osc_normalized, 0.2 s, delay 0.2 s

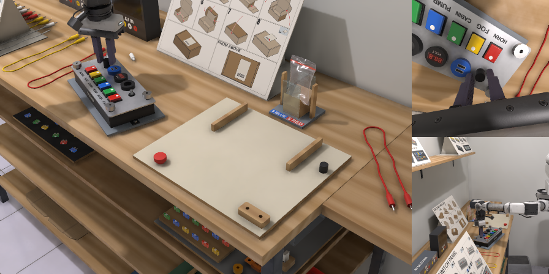R 711 211 74, 0 0 -100, -37 93 1, 24. Base. Camera -36 -823 736, 59 54 -60, 66 -75 -4

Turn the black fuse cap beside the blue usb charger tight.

[0.000, 0.000, 0.000, 0.000, 0.000, 0.000, 0.56, 0.000, 0.000, 0.000]
